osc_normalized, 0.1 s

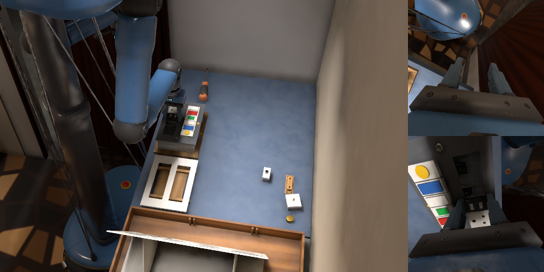R 213 -119 900, 0 0 -100, -69 73 0, 44. L 215 222 948, 0 0 -100, 36 93 0, 53. Base. Camera -441 -1192 2214, 39 53 -75, 80 -60 0

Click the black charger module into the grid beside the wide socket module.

[0.000, 0.000, 0.000, 0.000, 0.000, 0.000, -0.25, 0.000, 0.000, 0.000, 0.000, 0.000, 0.000, -0.12, 0.000, 0.000, 0.000]
